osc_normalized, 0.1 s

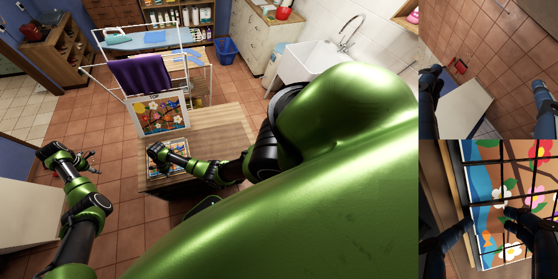R 467 12 58, 20 -8 -98, 90 -39 21, 43, tips 0 -30 145, 12 30 147, -12 30 147. L 712 357 182, 47 10 -88, -86 -18 -48, 126, tips 0 75 145, 12 -74 147, -12 -74 147. Base. Head -37 61. Camera 88 -37 955, 38 -29 -88, -60 -80 0

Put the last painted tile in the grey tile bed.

[0.000, 0.000, -0.003, 0.000, 0.000, 0.000, 0.55, 0.000, 0.000, 0.000, 0.000, 0.000, 0.000, 0.000, 0.000, 0.000, 0.000, 0.000, 0.000, 0.000, 0.000, 0.000, -1.00, 0.000, 0.000, 0.000, 0.000, 0.000, 0.000, 0.000, 0.000, 0.000, 0.000, 0.000, 0.000, 0.000, 0.000]
